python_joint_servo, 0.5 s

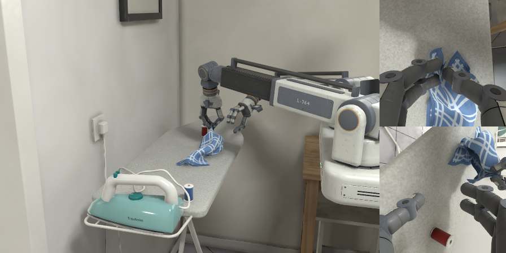R joints 48 82 136 51 -102 -109, 512 -400 948, 37 73 -58, 26 52 82, 44, tips 0 -31 146, 12 30 147, -12 30 147. L joints -35 94 223 13 -85 24, 579 -263 983, 0 -28 -96, -98 18 -5, 0, tips 0 8 143, 12 -8 145, -12 -9 145. Torso joints 659. Camera 209 1355 1451, 27 -92 -28, -96 -28 0
right.servo_j([0.832, 1.429, 0.136, 0.893, -1.774, -1.905])
right.gripper.move(0.044)
right.move_thumb(0.000, -0.031, 0.146)
right.move_index(0.012, 0.030, 0.147)
right.move_middle(-0.012, 0.030, 0.147)
left.servo_j([-0.603, 1.647, 0.223, 0.233, -1.486, 0.410])
left.gripper.move(0.000)
left.move_thumb(0.000, 0.008, 0.143)
left.move_index(0.012, -0.008, 0.145)
left.move_middle(-0.012, -0.009, 0.145)
torso.move(0.659)

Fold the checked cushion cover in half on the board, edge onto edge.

right.servo_j([0.834, 1.425, 0.130, 0.902, -1.750, -1.893])
right.move_thumb(0.000, -0.032, 0.146)
left.servo_j([-0.553, 1.680, 0.213, 0.318, -1.472, 0.380])
left.move_thumb(0.000, -0.003, 0.139)
left.move_index(0.012, 0.001, 0.142)
left.move_middle(-0.012, 0.001, 0.142)
